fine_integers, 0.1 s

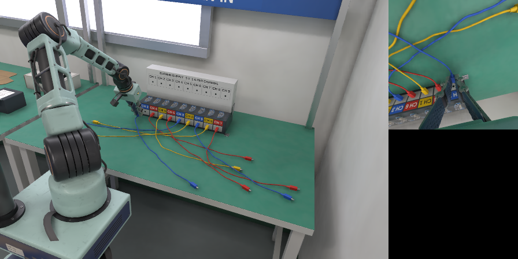R 663 190 45, 50 0 -87, 1 100 0, 11. Base. Camera -407 -434 674, 82 26 -50, 34 -94 6
66252,18982,4501,68,26173,-13,1074,0,0,0

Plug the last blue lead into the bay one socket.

66230,18962,4507,91,26139,-12,0,-3,-2,-1
